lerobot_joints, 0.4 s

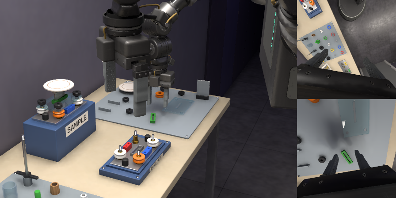R joints 86 51 -119 104 -59 -9 62, 450 -382 55, -1 0 -100, -98 20 1, 51. L joints 147 47 -133 123 -73 31 -166, 420 359 400, 0 0 -100, -61 79 0, 110. Torso joints 899. Camera 267 1093 728, 13 -90 -41, -99 -15 1
{"right_j1.pos": 85.7, "right_j2.pos": 51.1, "right_j3.pos": -119.0, "right_j4.pos": 103.5, "right_j5.pos": -58.9, "right_j6.pos": -9.5, "right_j7.pos": 62.0, "right_grip.pos": 47, "left_j1.pos": 146.9, "left_j2.pos": 47.4, "left_j3.pos": -132.9, "left_j4.pos": 123.1, "left_j5.pos": -73.2, "left_j6.pos": 31.3, "left_j7.pos": -166.1, "left_grip.pos": 100, "t1.pos": 898.6}

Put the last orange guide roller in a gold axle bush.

{"right_j1.pos": 85.4, "right_j2.pos": 59.0, "right_j3.pos": -119.8, "right_j4.pos": 92.1, "right_j5.pos": -56.4, "right_j6.pos": -3.4, "right_j7.pos": 46.8, "right_grip.pos": 47, "left_j1.pos": 146.9, "left_j2.pos": 47.4, "left_j3.pos": -132.9, "left_j4.pos": 123.0, "left_j5.pos": -73.3, "left_j6.pos": 31.4, "left_j7.pos": -166.2, "left_grip.pos": 100, "t1.pos": 897.9}
